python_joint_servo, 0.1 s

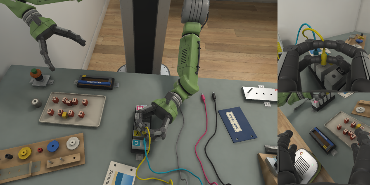R joints 64 -46 88 56 115 -147 66, 359 -333 152, 55 62 -57, 65 -74 -18, 126, tips 18 -74 147, 18 74 147, -18 74 147, -18 -74 147. L joints -13 13 12 47 131 -45 -24, 660 -76 87, 70 -71 4, -71 -70 -2, 0, tips 19 6 129, 18 -3 129, -18 -10 129, -18 11 130. Torso joints 723. Base. Camera 859 -98 625, -55 3 -84, 7 100 -1
right.servo_j([1.109, -0.808, 1.527, 0.984, 2.012, -2.572, 1.151])
right.gripper.move(0.126)
right.move_thumb(0.018, -0.074, 0.147)
right.move_index(0.018, 0.074, 0.147)
right.move_middle(-0.018, 0.074, 0.147)
right.move_ring(-0.018, -0.074, 0.147)
left.servo_j([-0.224, 0.221, 0.206, 0.818, 2.294, -0.783, -0.418])
left.gripper.move(0.000)
left.move_thumb(0.019, 0.006, 0.129)
left.move_index(0.018, -0.003, 0.129)
left.move_middle(-0.018, -0.010, 0.129)
left.move_ring(-0.018, 0.011, 0.130)
torso.move(0.723)
base.move(0.000, 0.000, 0.000)

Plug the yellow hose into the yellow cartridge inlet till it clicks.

right.servo_j([1.101, -0.800, 1.524, 0.983, 2.005, -2.565, 1.154])
left.servo_j([-0.222, 0.266, 0.147, 0.757, 2.344, -0.809, -0.472])
left.move_thumb(0.019, -0.014, 0.113)
left.move_index(0.018, 0.026, 0.102)
left.move_middle(-0.018, 0.019, 0.105)
left.move_ring(-0.018, -0.020, 0.105)
torso.move(0.722)
